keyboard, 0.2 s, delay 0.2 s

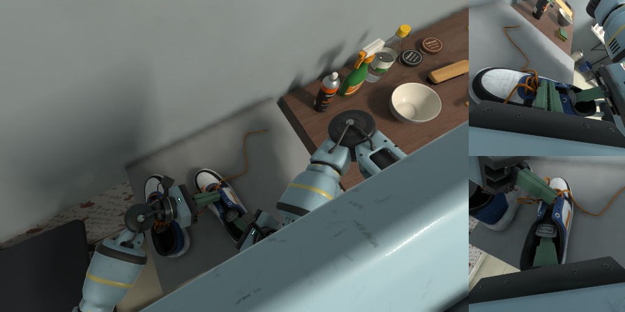R -65 660 36, -58 72 38, 54 0 84, 0. L -131 645 107, 81 49 31, 53 -38 -76, 2. Base. Camera 744, -11 94 33, 99 11 0

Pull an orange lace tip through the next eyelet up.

R> d3 r2 s4 L> d3 r4 w4 k1 e1 j1 x2
